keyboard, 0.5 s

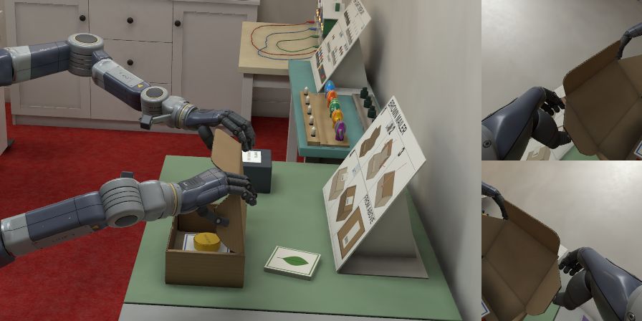R 21 653 1361, 63 69 36, 61 -73 31, 45, tips 13 16 124, 21 76 126, 4 76 126, -12 77 122, -27 79 109. L 23 652 1635, 62 68 -38, -60 73 32, 45, tips 14 -17 125, 21 -76 126, 4 -77 125, -13 -77 122, -27 -79 109. Base. Camera 841, 2 38 93, 100 -5 0

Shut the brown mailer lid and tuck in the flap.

R> a16 f16 w33 i1 q16 j8 x1 thumb 2 1 0 L> a15 f15 s34 k1 e16 j8 x1 thumb 2 -1 0
